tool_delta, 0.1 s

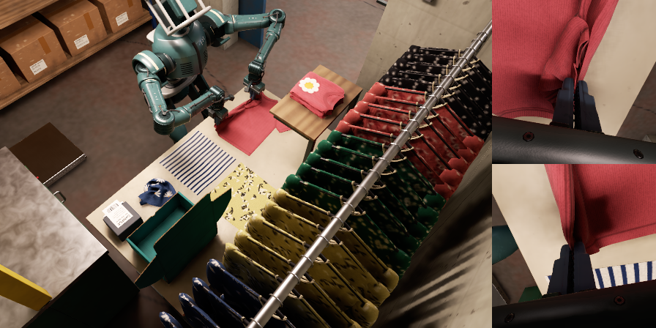R -107 1435 1169, -3 100 3, 75 4 -66, 3. L 77 1449 1359, -3 100 3, -75 -5 66, 4. Base. Camera 1501, 2 84 54, 100 -3 0

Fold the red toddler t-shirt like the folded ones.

R500511502514500500497 L499500505488500500496 B500500500
